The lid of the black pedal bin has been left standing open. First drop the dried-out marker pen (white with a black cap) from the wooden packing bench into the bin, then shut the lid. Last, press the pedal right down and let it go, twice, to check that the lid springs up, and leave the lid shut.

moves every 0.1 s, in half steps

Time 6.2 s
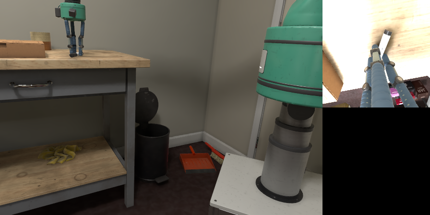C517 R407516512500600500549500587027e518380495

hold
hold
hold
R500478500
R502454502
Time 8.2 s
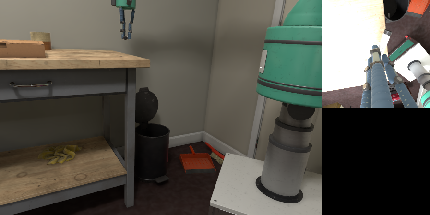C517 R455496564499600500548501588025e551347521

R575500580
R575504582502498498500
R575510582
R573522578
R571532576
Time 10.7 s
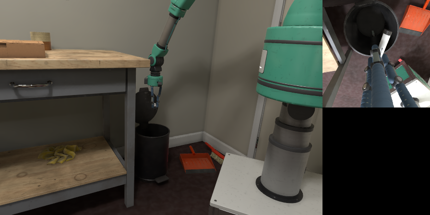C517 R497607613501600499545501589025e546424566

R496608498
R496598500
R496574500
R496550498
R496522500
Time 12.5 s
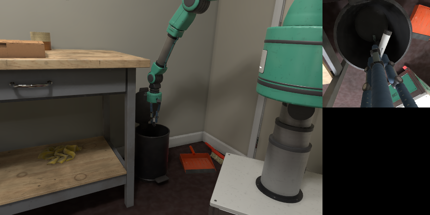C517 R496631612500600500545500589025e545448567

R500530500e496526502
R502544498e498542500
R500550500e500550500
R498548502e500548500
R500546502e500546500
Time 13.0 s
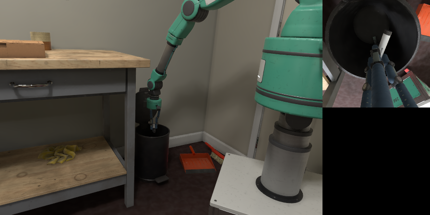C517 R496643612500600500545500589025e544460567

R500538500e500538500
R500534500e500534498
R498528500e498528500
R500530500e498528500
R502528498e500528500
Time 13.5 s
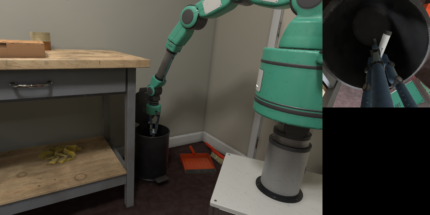C517 R496653612500600500545500589025e544469567

R502518500e500518500
Re500506498
Re500502500
Re498500500
R500502498
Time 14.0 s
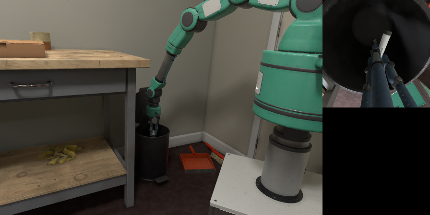C517 R496655612500600500545500589025e544471567

hold
R500502500500498500540
R500508500500498500540
R500508500500500500540
R500502500500500500540
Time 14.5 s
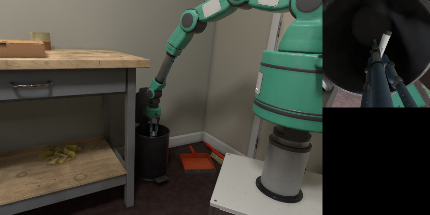C517 R496656612500600500545500589026e544473567

R500498502502500500540
R500500500500500500540
R500500498500500500520
hold
hold
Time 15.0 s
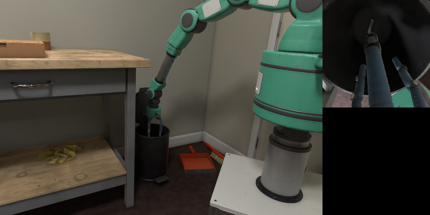C517 R496656612500600500545500589086e544473567

hold
hold
hold
hold
hold
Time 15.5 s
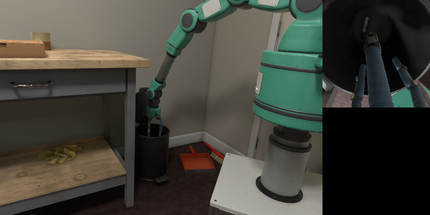C517 R496656612500600500545500589086e544473567

hold
R498478502
R498454504500500502500
R496426508502500502500
R496410506502500502500
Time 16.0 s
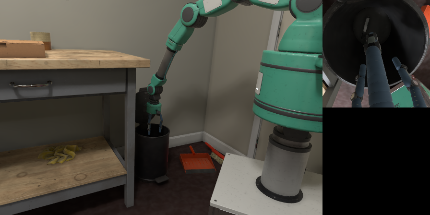C517 R496647613499600501545500589086e544463567

R492394508502500502500
R494392508502500502500
R494392508
R494388508500500502500
R494390508500500502500
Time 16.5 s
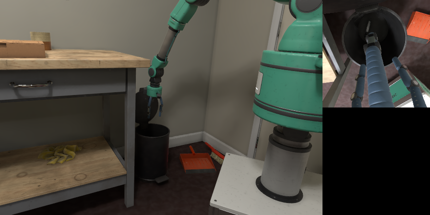C517 R494621615496600504545498589086e546436566

R496390508502500502500
R494392508
R494392508502500500500
R492390508502500502500
R491390513
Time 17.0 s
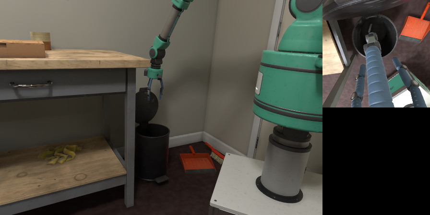C517 R493588618493600507545497589086e552410561

R480404531500500500500
R469426550502500500500
R458462567
R454498571
R469540550
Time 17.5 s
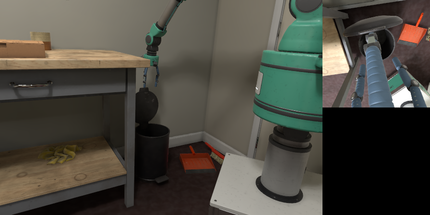C517 R484573631493599507545497589086e552408563

R489558519
R509554483
R526536458
R537516444
R542512437
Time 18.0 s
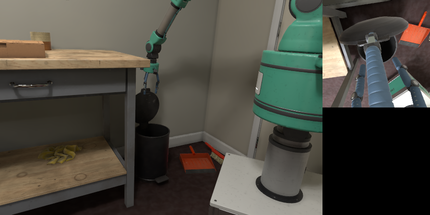C517 R486584628493599508545496589086e551413563

R542512435
R540514437498500500500
R540518437
R538522440
R537528442
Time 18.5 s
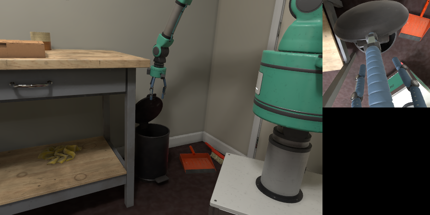C517 R497588611492599508545497589086e553406558

R537532444
R531526454
R524520466
R511510481
R502502494
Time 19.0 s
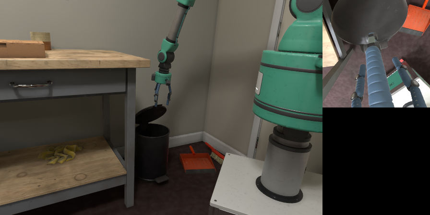C517 R505595599492599507545497589086e553407556

hold
hold
hold
hold
hold
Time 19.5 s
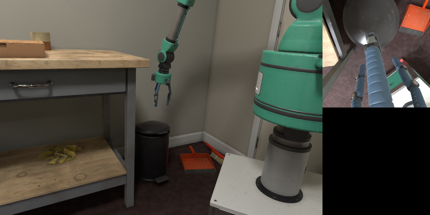C517 R505595599492599507545497589086e553407556

hold
R511508487502498502460
R526518470502496504460
R543530451504494504460
R551540441506492506500
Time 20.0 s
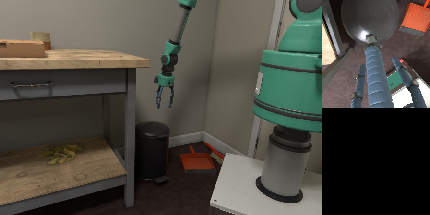C517 R510599593490599509542496590086e553407554

R556554432506492506500
R556560434508492508460
R549570441508490508460
R543580449508490508460
R534590460508490508460
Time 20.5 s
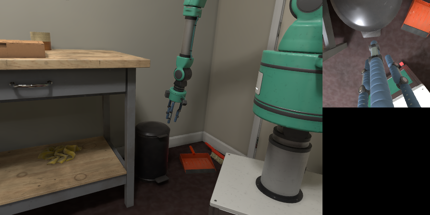C517 R524617577483597515535492593046e552418553

R526596468508490508460
R515602481510492507470
R507606490510492507500
R498606500508492506500e475614520
R494606504508492506500
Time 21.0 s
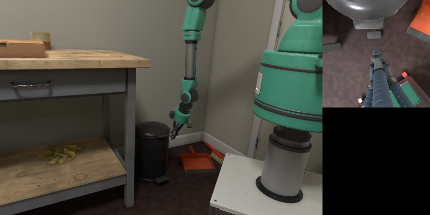C517 R528645572476595521527486595002e548447555

R490608507508492506500
R489602511510492507500
R487606513508492506500
R487604513508494506500
R483604515
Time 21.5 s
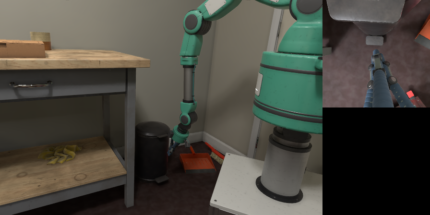C517 R525674575470592526521480596002e547478556

R483604515
R481602517
R479602517
R479598517
R481590517
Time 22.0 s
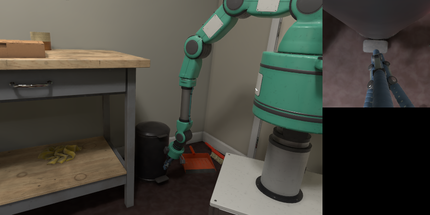C517 R520702579469591526521480596002e551507552

R485568513
R491544509
R494520506
hold
hold
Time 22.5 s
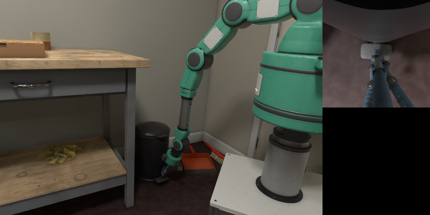C517 R518713581469591527522479595002e554519550

hold
R500512500
R500526500
R500532498
R498530498
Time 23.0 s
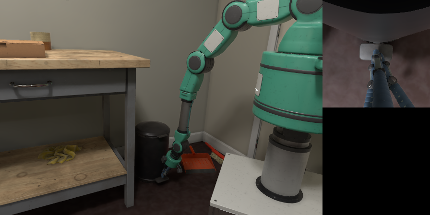C517 R517718581469591527522480595002e555524549

R500532498
R500532500
R500534500500498500500
R500536500e511538491
R500532500
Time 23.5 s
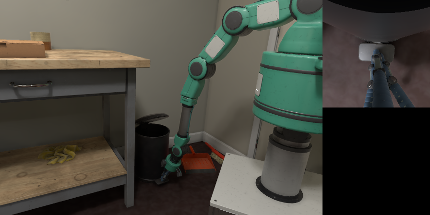C517 R517724581469591526521480596002e557531547

R500528500
hold
hold
hold
hold
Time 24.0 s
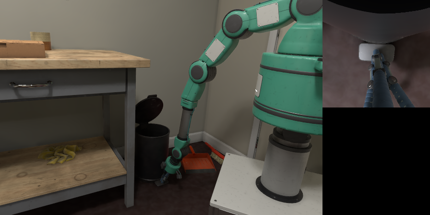C517 R517728581469591527521479596002e559535546

hold
R500510498
R500514498
hold
hold
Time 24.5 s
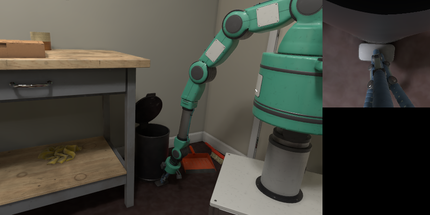C517 R517728581469591527521479596002e559535545

R502496498
R502482498
R500464498
R498456500
R498460502
